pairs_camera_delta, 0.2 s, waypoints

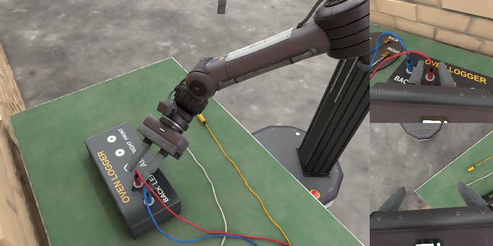R 102 -355 862, 0 67 74, -4 74 -67, 110. L -106 109 677, -58 80 -15, -77 -48 43, 31. Camera 683, 0 -68 -74

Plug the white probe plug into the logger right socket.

R: position x=+0 y=+0 z=+0 rotation rx=+0.0 ry=+0.1 rz=+0.0 | L: position x=+7 y=-10 z=+1
